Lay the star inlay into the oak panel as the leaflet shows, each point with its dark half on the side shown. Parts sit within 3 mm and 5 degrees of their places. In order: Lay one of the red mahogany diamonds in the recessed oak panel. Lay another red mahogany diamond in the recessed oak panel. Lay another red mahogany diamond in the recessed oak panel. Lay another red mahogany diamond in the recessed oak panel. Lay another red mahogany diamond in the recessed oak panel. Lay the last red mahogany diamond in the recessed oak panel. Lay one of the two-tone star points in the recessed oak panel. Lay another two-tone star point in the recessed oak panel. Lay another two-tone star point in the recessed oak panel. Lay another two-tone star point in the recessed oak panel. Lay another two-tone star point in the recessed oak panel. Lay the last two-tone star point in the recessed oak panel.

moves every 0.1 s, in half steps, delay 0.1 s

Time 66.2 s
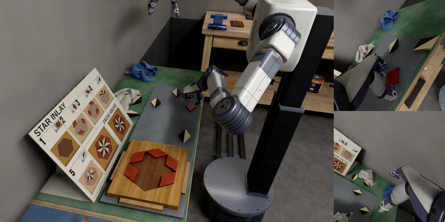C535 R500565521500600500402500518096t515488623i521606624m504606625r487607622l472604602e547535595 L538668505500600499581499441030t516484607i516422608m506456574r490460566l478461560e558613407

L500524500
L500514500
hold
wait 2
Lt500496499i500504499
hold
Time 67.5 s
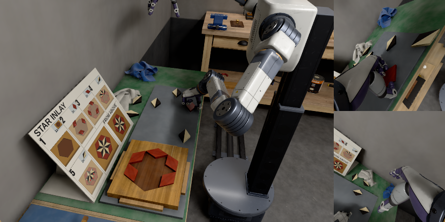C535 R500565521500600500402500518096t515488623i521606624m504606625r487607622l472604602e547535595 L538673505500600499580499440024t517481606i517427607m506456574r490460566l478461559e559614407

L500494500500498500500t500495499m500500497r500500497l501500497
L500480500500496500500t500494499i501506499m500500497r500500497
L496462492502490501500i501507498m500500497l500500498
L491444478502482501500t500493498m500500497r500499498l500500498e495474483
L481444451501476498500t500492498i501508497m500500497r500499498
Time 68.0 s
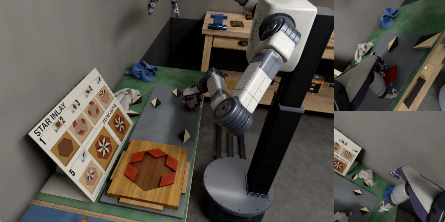C535 R500565521500600500402500518096t515488623i521606624m504606625r487607622l472604602e547535595 L537668504500600500583500444023t516480607i517427608m506456569r490460562l479461556e559612406

L470456424501474498500t500491497i501509497m500500497r500499498l500499498
L464474403503474499500
L460488395503472499500t501490497i502510496m500499498r500499498l500499498
L460496395503472499500
L460500395500472500500t501489497i502511496m500499498r499499498l500499498
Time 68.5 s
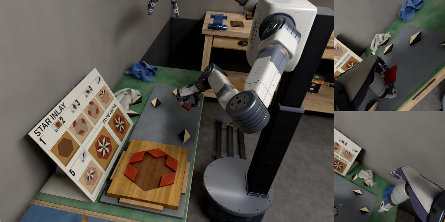C535 R500565521500600500402500518096t515488623i521606624m504606625r487607622l472604602e547535595 L530659486501600502593500462023t516480607i516427608m506456566r490459559l479460553e566599393

L461500393500474500500
L461500393502474501500
L459500392502474501500m500500499r500499498
L459500392503472499500
L459500392503472499500
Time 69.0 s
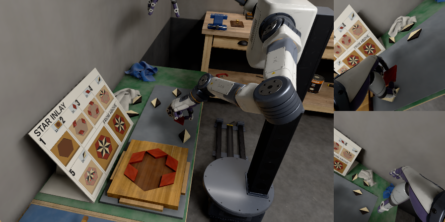C535 R500565521500600500402500518096t515488623i521606624m504606625r487607622l472604602e547535595 L520659459500600503599500485024t517480607i517427608m506455563r490458557l478459551e578581383

L460498395502472501500
L460500395502472501500
L460500395502474501500
L461500393502474501500
L461500393502474501500
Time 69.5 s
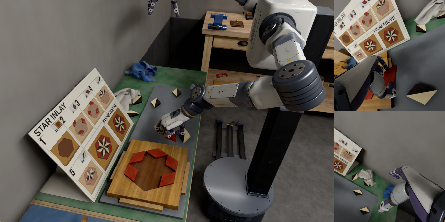C535 R500565521500600500402500518096t515488623i521606624m504606625r487607622l472604602e547535595 L510659432500600506600500509024t517480607i517427608m506455563r490457556l478459551e585569380

L461500393500472500500
L459498392499472502500
L460500395501472503500
L460500395502474501500
L463502400502474501500
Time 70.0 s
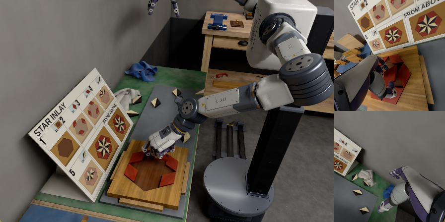C535 R500565521500600500402500518096t515488623i521606624m504606625r487607622l472604602e547535595 L499659402497600507594500534024t517480607i517427608m506455563r490457556l478459551e587565379

L468506410501472503500
L474514429501474503500
L483518452499480502500
L490516473500486500500
hold
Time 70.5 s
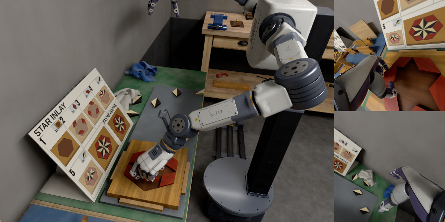C535 R500565521500600500402500518096t515488623i521606624m504606625r487607622l472604602e547535595 L493662385495600508586500552024t517480607i517427608m506455563r490457556l478459551e585568380

L499502497
hold
hold
L499516504498500499500
L498530506496498499500
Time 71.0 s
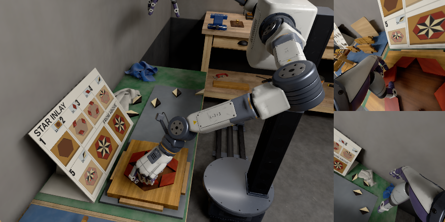C535 R500565521500600500402500518096t515488623i521606624m504606625r487607622l472604602e547535595 L492663383495600508584500554024t517480607i517427608m506455563r490457556l478459551e584569380

L498530499498484499500
L497516490500470500500
L496506486500462500500
L496502486500462500500
L498500489500474500500
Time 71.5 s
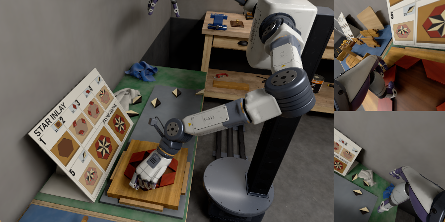C535 R500565521500600500402500518096t515488623i521606624m504606625r487607622l472604602e547535595 L492668382494600506569500573024t516480607i517427608m506455563r490457556l478459551e580576381

L497500490
L498500493
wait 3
Lt500494498i501505498
Lt500499500i500500501
Lt500502500i500498500
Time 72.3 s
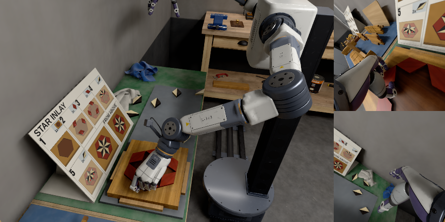C535 R500565521500600500402500518096t515488623i521606624m504606625r487607622l472604602e547535595 L491668381494600505565500576024t517480607i517428608m506455563r490457556l478459551e580576381

Lt499504500i499495500
Lt498505500
Lt499503500i499496500m500501503r500501502l500501502
Lt500501500m500501507r500501504l501503503
Lt501499500m500502507r500503505l501502505
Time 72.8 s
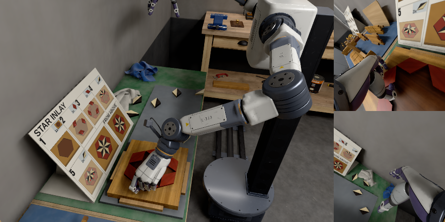C535 R500565521500600500402500518096t515488623i521606624m504606625r487607622l472604602e547535595 L491668380494600505565500576031t515485607i516423608m506455564r490457556l478459552e580576381

L499492502m500500506r500501506l500501503
L499480502500502500500m500500505r500500504l500500502
L506466513499506497500r500500504l500500502
L519458536499512497500r500500502
L534462565499516497500r500500502l501500502
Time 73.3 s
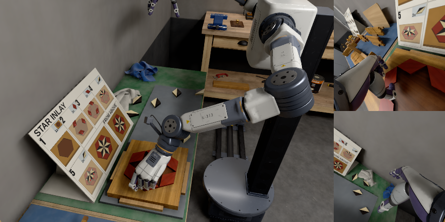C535 R500565521500600500402500518096t515488623i521606624m504606625r487607622l472604602e547535595 L491664381494600505567500575030t516484607i516422608m506457573r490459564l478461557e581574381

L545474588498518499500r500500501l501500502
L552490601499518497500
L554498606499518497500
L554500606497516497500
L555502604497516497500
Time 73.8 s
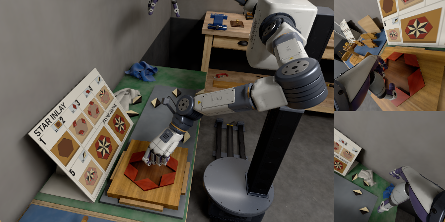C535 R500565521500600500402500518096t515488623i521606624m504606625r487607622l472604602e547535595 L503659403496600504577500564030t516484607i516422608m506457574r490460566l479461559e585567380

L556502606499518497500
L554502606499518497500
L554502606499518497500
L554504606499518497500e473546512
L550510600499518497500e468550514
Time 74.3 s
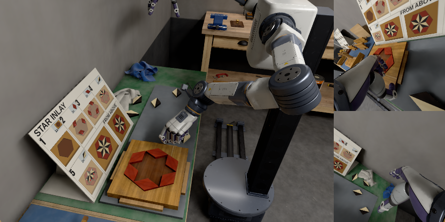C535 R500565521500600500402500518096t515488623i521606624m504606625r487607622l472604602e547535595 L516659429498600502585500552030t516484607i516422608m506457574r490460566l479461559e582573381

L542520587498518499500
L534530565499516497500
L522536540499512497500
L509530518498508499500
hold
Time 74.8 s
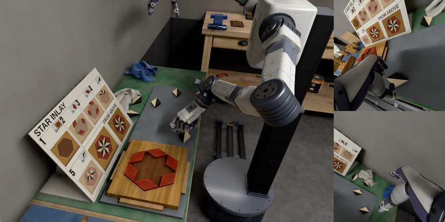C535 R500565521500600500402500518096t515488623i521606624m504606625r487607622l472604602e547535595 L526664448500600500592500539030t516484607i516422608m506457574r490460566l479461559e576586384

L502504501500502500500
hold
hold
L500518500
L498532499501502498500
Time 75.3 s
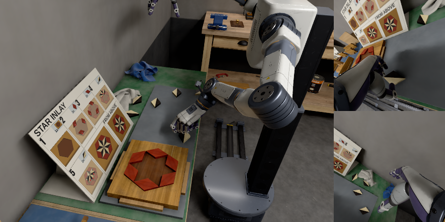C535 R500565521500600500402500518096t515488623i521606624m504606625r487607622l472604602e547535595 L527666449500600500593500537030t516484607i516422608m506457574r490460566l479461559e575587385

L498536499
L499526502
L501514503
L500504500
hold
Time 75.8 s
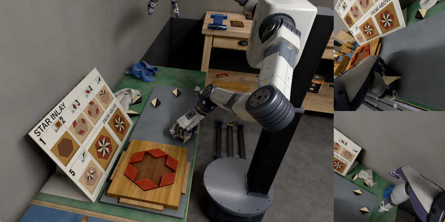C535 R500565521500600500402500518096t515488623i521606624m504606625r487607622l472604602e547535595 L527673449501600500593499537030t516484607i516422608m506457574r490460566l479461559e575590386

hold
L500500500
Lt500496499i500504500
hold
Lt500495499i500505499
Lt501496500i501505500
Lt500499500i500501500
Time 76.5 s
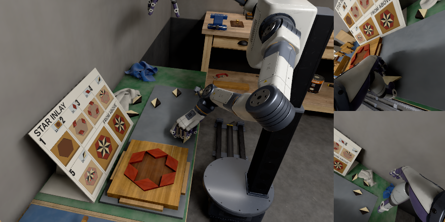C535 R500565521500600500402500518096t515488623i521606624m504606625r487607622l472604602e547535595 L527673449501600500593499537024t516480606i516426608m506457574r490460566l479461559e575590386

Lt500498499i501503499m500500499
L500494500500502500500i501504498m500500498r500500498l500499498
L500482500t500497499m500500497r500500497
L496464494504506501500t500496499i500504499m500500497l500500498
L488446481506514500500t500495499i500506499m500500497r500500497l500500498
L474442459508518501500t500494499m500500497l500500498
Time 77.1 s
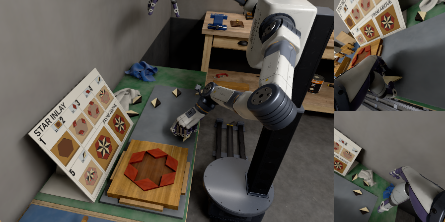C535 R500565521500600500402500518096t515488623i521606624m504606625r487607622l472604602e547535595 L526669449500600501594499535023t516480606i517427607m506457571r490460563l479460557e576587385

L459454437509520499500i501507498m500500497r500500497l501499498
L448472418509520499500t501492498i502508497m500500497r500499498l501499498
L441486409509520499500
L441496407511520500500t501491498i501509497m500499498r500499498l500499498
L439498409511520500500t501490497i501510497m500499498r500499498
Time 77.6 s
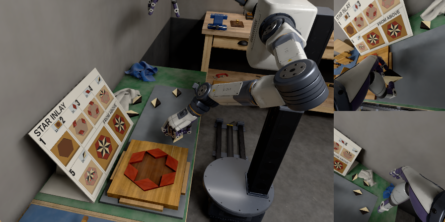C535 R500565521500600500402500518096t515488623i521606624m504606625r487607622l472604602e547535595 L516660433502600508598497518023t517480607i517427608m506456566r490459560l479459554e586567379

L443498414509520499500
L447498420507518498500t500489496i501511496m500499498r500499498l500500498
L453500428507516498500
L454500431506516500500
L455500434506514500500
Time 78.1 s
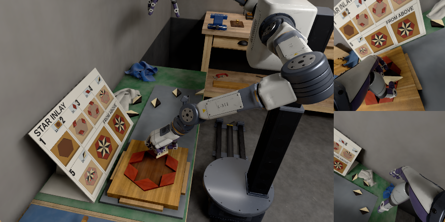C535 R500565521500600500402500518096t515488623i521606624m504606625r487607622l472604602e547535595 L503660412506599515600494502024t517480607i516427608m506455564r490458557l478459551e587564379

L455500434505514498500t500489497i502511496m500500499r499499499l500499500
L457504436505518498500
L458508439507520498500
L468514453507518498500
L477514469505514498500
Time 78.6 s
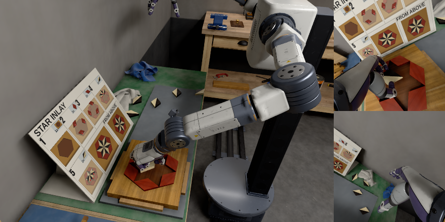C535 R500565521500600500402500518096t515488623i521606624m504606625r487607622l472604602e547535595 L492660396510598519599493488024t517480607i517427608m506455563r490457556l478458551e582572380

L490510486
hold
hold
L502500501
hold
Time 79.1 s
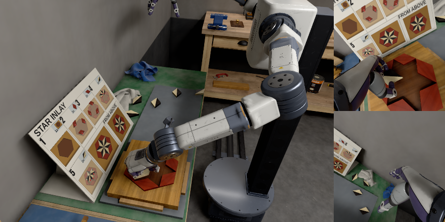C535 R500565521500600500402500518096t515488623i521606624m504606625r487607622l472604602e547535595 L489662392512597521598492481024t517480607i517427608m506455563r490457556l478458551e579577382

L500508500502500501500
L502516501
L504518501502500501500
L502514501
L497508497
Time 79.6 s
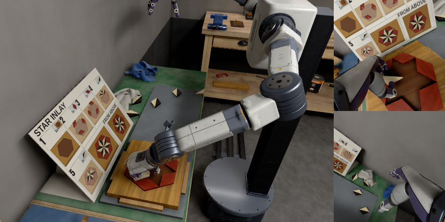C535 R500565521500600500402500518096t515488623i521606624m504606625r487607622l472604602e547535595 L489665392512597521598492481024t517480607i517427608m506455563r490457556l478458551e579578382

L494504494
L494504494497500503500
L496504499493500508500
L502504501488500511500
L504502501485500512500
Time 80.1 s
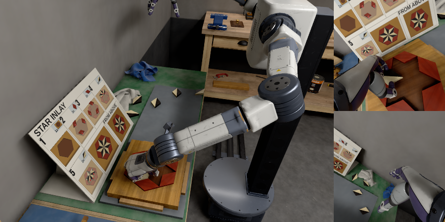C535 R500565521500600500402500518096t515488623i521606624m504606625r487607622l472604602e547535595 L488666391509598520598494481024t517480607i517427608m506455563r490457556l478458551e578579382

L503502503488500509500
hold
L500502500
hold
hold
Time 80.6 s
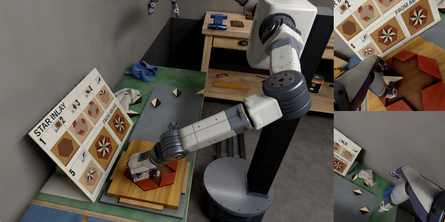C535 R500565521500600500402500518096t515488623i521606624m504606625r487607622l472604602e547535595 L489667391503599512598499482024t517480607i517427608m506455563r490457556l478458551e580577381

Lt501492498i501508498
Lt500498499i500502499
Lt500501500i500499500
Lt499504500i500496500
Lt499505501i500495500
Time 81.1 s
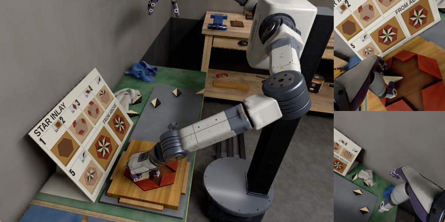C535 R500565521500600500402500518096t515488623i521606624m504606625r487607622l472604602e547535595 L489667391503599512598499482025t517480607i517427608m506455563r490457556l478458551e580577381

Lt499503500i499495500m500501504r500501502l500501501
Lt500501500m500501506r500502506l501502505
Li499499499m500500506r500501504l500501503
L500496500m500500506r500501506l501502505
L500486500500502500500m500501505r500501505l500500503
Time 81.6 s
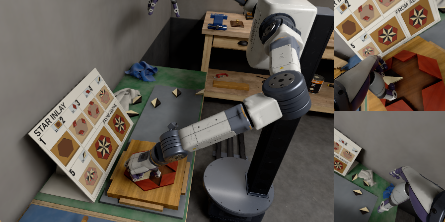C535 R500565521500600500402500518096t515488623i521606624m504606625r487607622l472604602e547535595 L489667391504599512598499482031t516484607i516422608m506455569r490458561l478460555e580577381

L500472506499504502500m500501504r500502504
L500464530497506501500i500501500r500500502l500500502
L502464560497508501500m500500501r500500501
L505476589497510501500m500500501
L505486606497510501500
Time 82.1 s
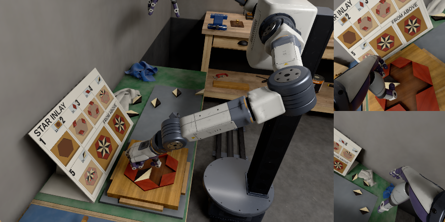C535 R500565521500600500402500518096t515488623i521606624m504606625r487607622l472604602e547535595 L489659401503599510597500476030t516484607i516422607m506457574r490460566l478460559e582573381

L505494614498510499500
L504498616498510499500l501500501
L505502614497510501500
L505500614497510501500
L505500614497508501500e469534515
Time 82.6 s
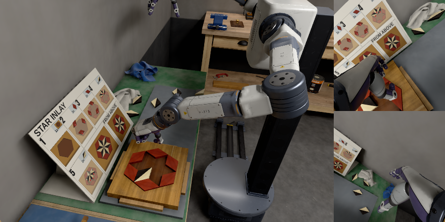C535 R500565521500600500402500518096t515488623i521606624m504606625r487607622l472604602e547535595 L490659430503600508595499468030t516484607i516423607m506457574r490460566l479461560e578578382

L506500616497510501500e464538519
L506500615497510501500e462544523
L506502615497510501500e458548528
L505500614497510501500
L505500614497510501500
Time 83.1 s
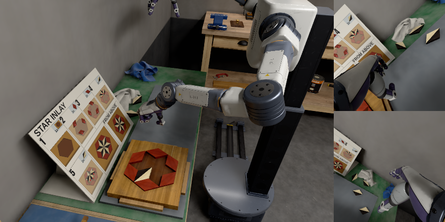C535 R500565521500600500402500518096t515488623i521606624m504606625r487607622l472604602e547535595 L491659456503600505592499461030t516484607i516423607m506457574r490460566l479460560e570587387

L505500614497510501500
L505500614497510501500
L506500615497510501500
L506502615497510503500
L506504615497510503500
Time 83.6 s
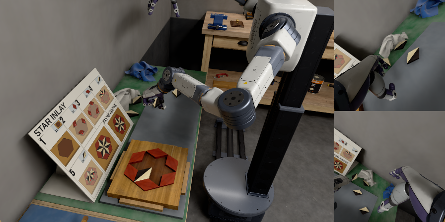C535 R500565521500600500402500518096t515488623i521606624m504606625r487607622l472604602e547535595 L493659484502600503588499453030t516484607i516423607m506457574r490460566l479460560e558601399

L506506610497510501500e448540575
L505516599497510501500
L504526580497510503500
L504532550499508502500
L502532524499506502500
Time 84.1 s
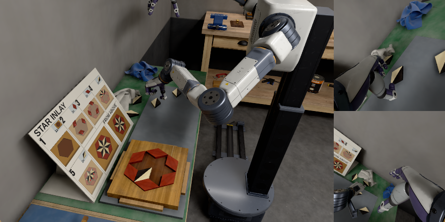C535 R500565521500600500402500518096t515488623i521606624m504606625r487607622l472604602e547535595 L494663509500600500584499445030t516484607i516423607m506457574r490460566l479460560e546612417

L502522507
L501508503
hold
hold
L500516500
L500530500
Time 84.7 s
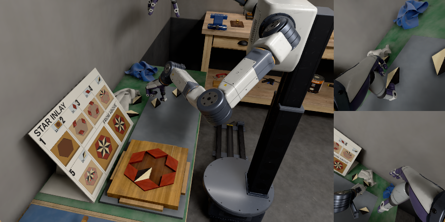C535 R500565521500600500402500518096t515488623i521606624m504606625r487607622l472604602e547535595 L494667511500600500583500444030t516484607i516423607m506457574r490460566l479460560e546614420

L500534500
L500526500
L500514500
L500506500
hold
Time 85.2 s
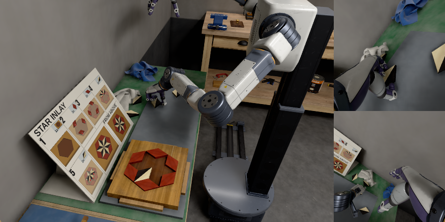C535 R500565521500600500402500518096t515488623i521606624m504606625r487607622l472604602e547535595 L494673511500600500583500444030t516484607i516423607m506457574r490460566l479460560e548616421

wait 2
Lt500496499i500505500
hold
Lt501495499i501505500
Lt501496500i501505500
Lt500499500i500502500
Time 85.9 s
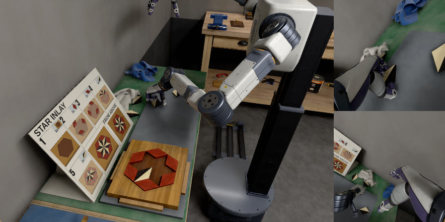C535 R500565521500600500402500518096t515488623i521606624m504606625r487607622l472604602e547535595 L494673511500600500583500444024t516481606i517427608m506457574r490460566l479460560e548617421

Lt500497500i500503499m500500498r500500498l500500498
L500494500t500497499m500500497r500500497
L500480500501496498500t500496499i501504499m500500497l500500497
L499460491501486498500t500495499i501505499m500500497r500500497
L497442473500474500500i501506498m500500497l500500498
L496442446498466499500t500494499i501507498m500500497r500499498l500499498e505476468
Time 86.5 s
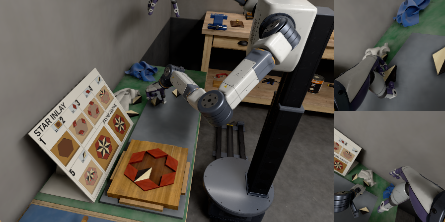C535 R500565521500600500402500518096t515488623i521606624m504606625r487607622l472604602e547535595 L494667510501600500586499449023t516480607i517427608m506456570r490460563l478460556e547615420

L492456414498462499500t500493498m500500497r500499498e517470451
L491476393498460499500t500492497i501508497r500499498l501499498e529470440
L490490384497460497500
L492498385497462497500t500491497i501510496m500499498r500499498l500500498
L490500384499462497500
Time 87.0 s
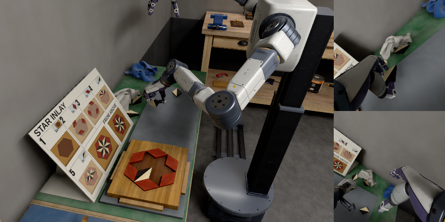C535 R500565521500600500402500518096t515488623i521606624m504606625r487607622l472604602e547535595 L492660489501600499597498477023t516480607i517427608m507456567r490459560l479459554e553609409

L492500385499462497500t501489497i502511496m500499498r500499498l500499498
L490500382499462497500
L490500384497462497500m500500498r500499498e532458456
L490500384496462499500
L490498384498462499500
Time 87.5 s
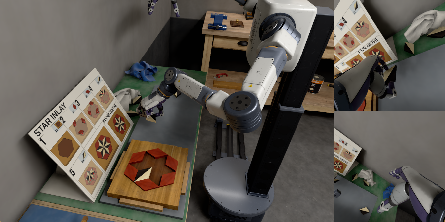C535 R500565521500600500402500518096t515488623i521606624m504606625r487607622l472604602e547535595 L490660460504600499599496510024t517480607i517428608m507455564r490458557l478458552e563601396

L490500384499462497500
L490498382499460497500
L490500384499462497500
L490500382499462497500
L490502382499462497500
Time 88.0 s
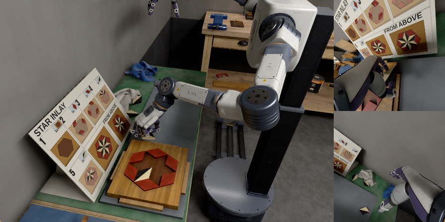C535 R500565521500600500402500518096t515488623i521606624m504606625r487607622l472604602e547535595 L487659427506600500589494546024t517480607i517428608m507455563r490457557l478458551e571590387

L490502389501460498500
L492506402501460498500
L494510421499464497500
L496516446499472497500
L498516470499480497500
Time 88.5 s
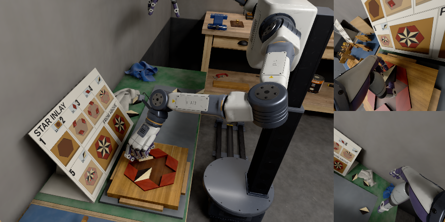C535 R500565521500600500402500518096t515488623i521606624m504606625r487607622l472604602e547535595 L486661404508600503571493570024t517480607i517428608m507455563r490457557l478458551e573588386

L500508489500490500500
L499502497
hold
hold
L499510502498502499500
